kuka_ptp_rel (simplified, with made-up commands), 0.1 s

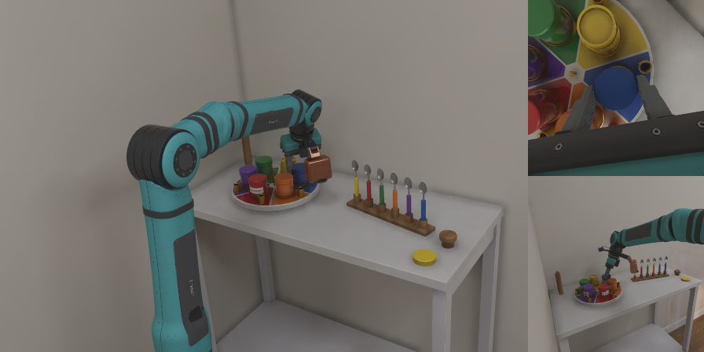R joints 38 0 103 19 64 122, 609 -346 942, 36 8 -93, 23 -97 1, 54. Base. Camera -1040 -204 1690, 91 -2 -42, -7 -99 -11

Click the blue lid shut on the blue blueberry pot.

PTP_REL {A1 0.10, A2 -0.11, A3 -0.01, A4 0.02, A5 0.13, A6 -0.07}
GRIP(66.5)
